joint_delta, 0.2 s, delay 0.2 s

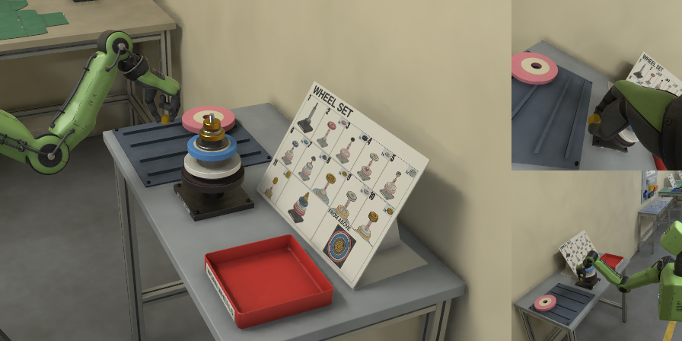R joints 43 20 97 -107 24, 610 -331 154, 0 0 -100, 83 -56 0, 7, tips 16 31 124, 15 63 125, 6 45 63, -10 43 56. Torso joints 628. Base. Camera -338 -1612 930, 61 62 -50, 72 -69 2

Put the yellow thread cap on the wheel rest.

R403393544586388493t501512496i502487496r500500500 B500500500
